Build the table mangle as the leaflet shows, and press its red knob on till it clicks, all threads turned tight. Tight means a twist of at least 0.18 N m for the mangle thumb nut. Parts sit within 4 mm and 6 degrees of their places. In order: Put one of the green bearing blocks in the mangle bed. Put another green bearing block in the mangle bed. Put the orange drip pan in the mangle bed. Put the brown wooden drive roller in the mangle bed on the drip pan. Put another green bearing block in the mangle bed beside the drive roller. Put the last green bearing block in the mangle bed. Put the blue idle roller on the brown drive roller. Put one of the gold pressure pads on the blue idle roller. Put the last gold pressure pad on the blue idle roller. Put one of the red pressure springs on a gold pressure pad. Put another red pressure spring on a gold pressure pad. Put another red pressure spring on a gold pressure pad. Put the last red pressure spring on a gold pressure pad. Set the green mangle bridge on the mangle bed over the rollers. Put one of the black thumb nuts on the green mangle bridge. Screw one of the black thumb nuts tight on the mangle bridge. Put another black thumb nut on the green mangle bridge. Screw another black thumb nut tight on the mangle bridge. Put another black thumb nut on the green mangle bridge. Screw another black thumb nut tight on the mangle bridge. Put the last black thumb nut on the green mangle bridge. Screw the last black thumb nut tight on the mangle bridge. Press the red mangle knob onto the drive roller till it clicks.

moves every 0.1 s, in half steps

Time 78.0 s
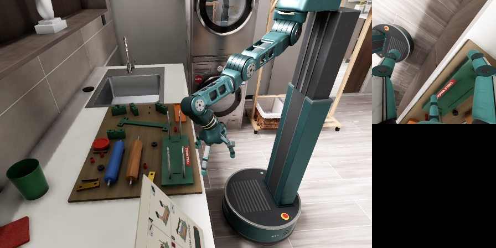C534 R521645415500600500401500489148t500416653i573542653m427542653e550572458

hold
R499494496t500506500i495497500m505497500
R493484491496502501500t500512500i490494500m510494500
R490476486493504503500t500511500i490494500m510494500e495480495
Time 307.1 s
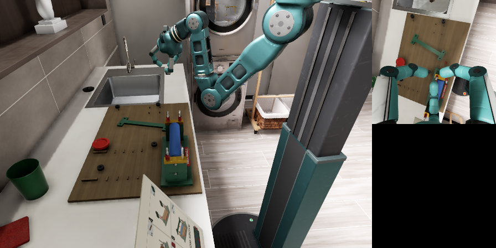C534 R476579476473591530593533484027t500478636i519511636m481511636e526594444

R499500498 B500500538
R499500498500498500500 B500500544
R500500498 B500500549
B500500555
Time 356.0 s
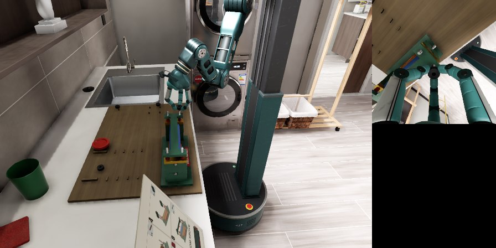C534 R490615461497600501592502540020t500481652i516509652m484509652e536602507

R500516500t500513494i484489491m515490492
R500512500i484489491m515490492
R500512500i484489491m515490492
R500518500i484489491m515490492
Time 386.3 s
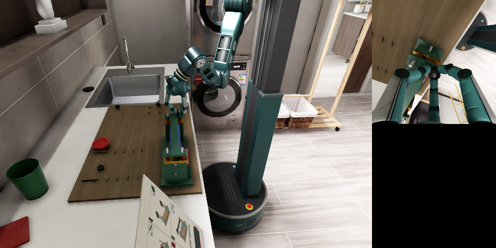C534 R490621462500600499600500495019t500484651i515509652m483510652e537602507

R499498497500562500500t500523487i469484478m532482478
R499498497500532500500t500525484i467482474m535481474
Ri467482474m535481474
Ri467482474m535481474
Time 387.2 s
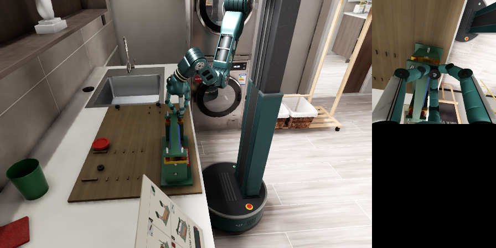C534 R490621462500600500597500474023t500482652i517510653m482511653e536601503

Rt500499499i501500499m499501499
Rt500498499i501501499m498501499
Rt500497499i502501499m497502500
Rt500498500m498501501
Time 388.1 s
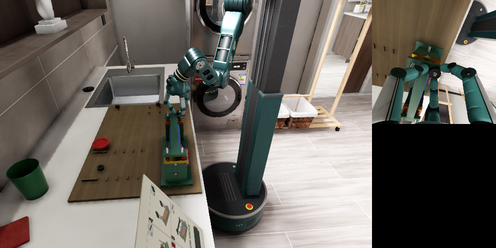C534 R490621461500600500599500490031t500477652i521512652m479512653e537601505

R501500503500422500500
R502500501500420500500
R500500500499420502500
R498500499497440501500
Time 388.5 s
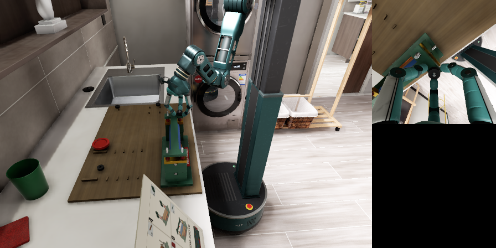C534 R490621461499600500588501547032t500476652i521512652m479512653e538604511

R499500502498470499500
hold
R500500500
hold
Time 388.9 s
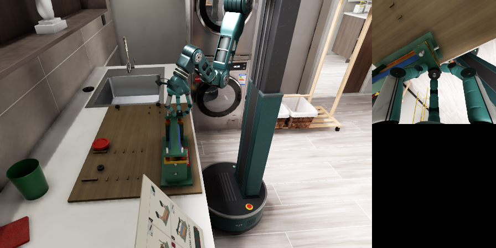C534 R490621461500600499581501558032t500476652i521512652m479512653e537604512

Rt500504500i496498500m505497500
hold
Rt500504500i496498500m505497500
Rt500504500i496498500m501499499
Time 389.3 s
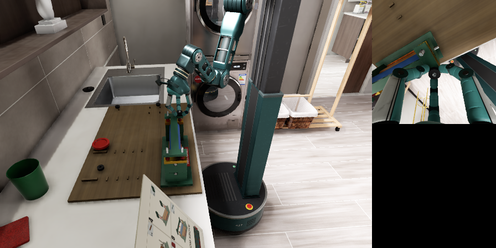C534 R490621461500600499582501558024t500480652i518510653m482511653e537604512

Rt500504500i496498500
Rt500504498i494497497m508495496
Rt500513493i482490489m521488489
Rt500519489i475486483m528484483
Rt500518490
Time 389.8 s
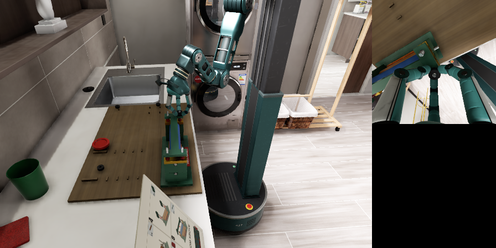C534 R490621461500600499582500558019t500483651i515509652m483510652e537604512

hold
Rt500518490i475486483m527485482
Rt500519490m528484482
R500498500500514500500i474485482m528484481
R500498500500538500500t500520489m529483481
R500498500500554500500i473485481m530483480
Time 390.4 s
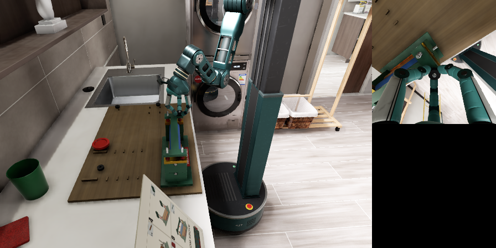C534 R490621461500600499591500542019t500483651i515509651m483510652e537604511

R500498500500560500500t500522487i470483478m532481477
R501498498502548501500t500524485i468482475m535480473
R501498498502524501500
hold
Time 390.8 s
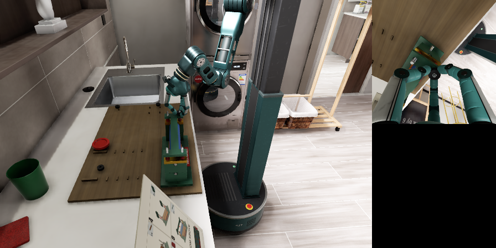C534 R490621462500600500599500516018t500484651i515509651m483510652e538603508

Rm534480474
R501498498499500502500
hold
hold
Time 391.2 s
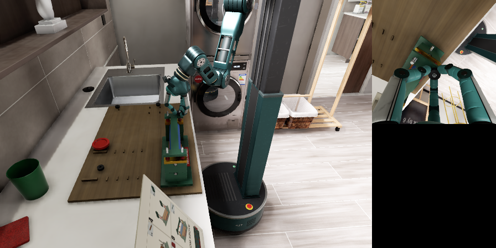C534 R490621462499600499599501516018t500484651i515509651m483510652e538603508

R501498498500524500500
R501498498500548500500
R501498498500556500500
R499498497500554500500
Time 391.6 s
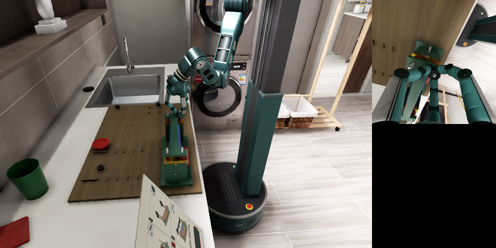C534 R490621462500600499599500485018t500484651i515509651m483510652e537602505

R499498497500536500500
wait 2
Rt500518490i475486483m528484482
Rt500506497i491495495m510494495
Rt500499500i501500500m499500500
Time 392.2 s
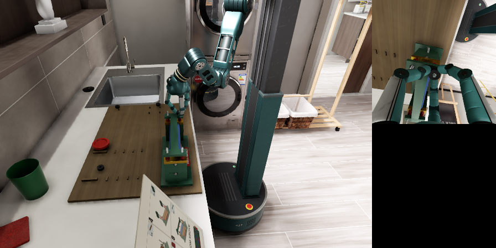C534 R490621462500600499597500475020t500483651i516509652m483510653e536601503

Rt500499500
Rt500499500i501500500m499501500
Rt500498500i501500500m499501500
Rt500497499i501501499m498501499
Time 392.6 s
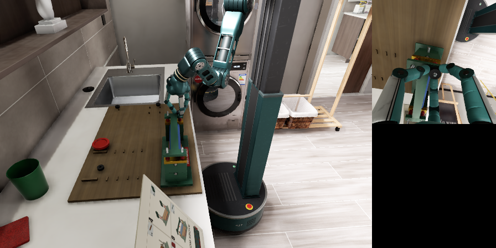C534 R490621461499600499597501475025t500481651i519511652m481511653e536601503

Rt500498500m498501500
hold
hold
R500500500500494500500
R500500500500468500500
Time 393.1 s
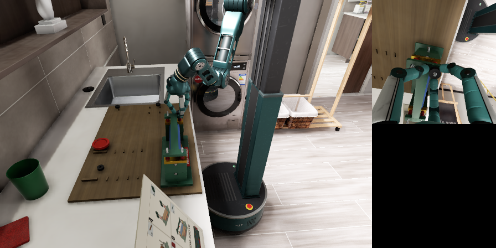C534 R490621461499600499597500476028t500479651i520511652m479512653e536601503

R501500503500438500500
R501500503500424500500
R500500500500422500500t500499500i501500500
R500500500500422500500t500498501i501501501
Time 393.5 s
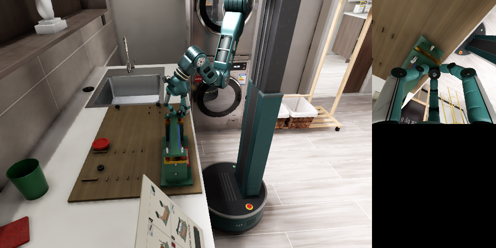C534 R490621461500600500597500526028t500479651i520511651m479512653e537603509

R500500500499426502500t500497501
R500500500499454502500i501501501
R499500502500484500500
hold
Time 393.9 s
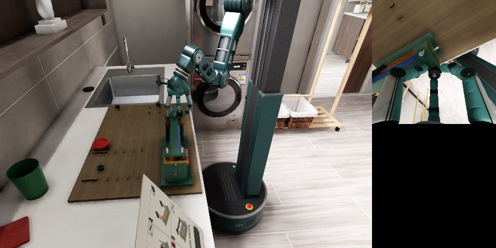C534 R490621461499600500582501558031t500476652i521512653m479512653e537604512

R500500500500500500500
Rt500502501i497498500m503498500
Rt500504501i495497500m505497500
Rt500505500
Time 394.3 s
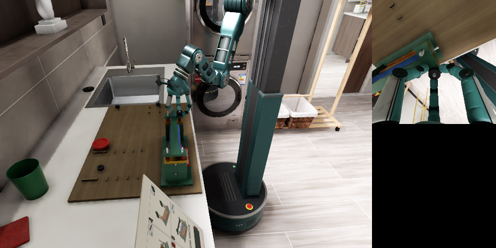C534 R490621461499600500581501558025t500479653i518510653m482511653e537604512

Rt500506500i495497500m501500500
Rt500506500i499500500
Rt500506497i492496496m509495496
Rt500515491i479488487m523487487
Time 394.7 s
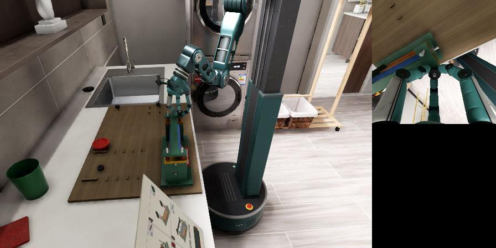C534 R490621461499600500582501558021t500482653i516509653m483510653e537604512

Rt500524484i468482476m533481475
Rt500526484i466481474m535480473
R500498500
Ri468482475
Ri468482475m534481474
R500498500500504500500
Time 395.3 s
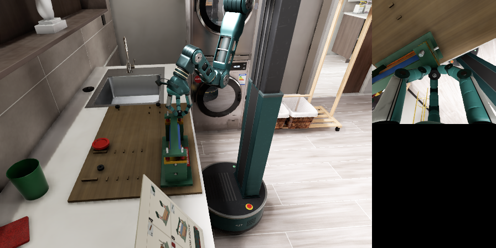C534 R490621461500600500582500558018t500484651i515509652m483510652e537604512

R500498500500526500500
R500498500500548500500
R500498500500560500500
R501498498499558502500
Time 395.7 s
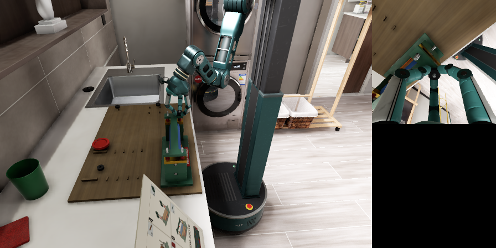C534 R490621462500600500595500532018t500484651i515509652m483510652e537604510

R501498498499538502500
Ri467482474
Rt500524485i467483474
Ri467483475m535481474
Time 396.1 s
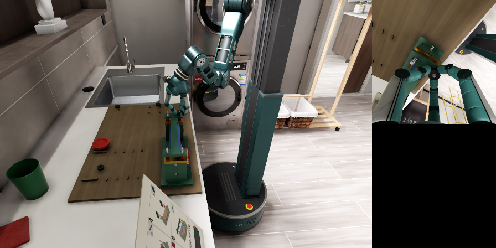C534 R490621462500600499599501517018t500484651i515509652m483510652e538603508

R499498497500504500500i467483475m535481474
R501498498500524500500i467483475m535481474
R501498498500546500500i467483475m535481474
R499498497500556500500i467483475m535481474
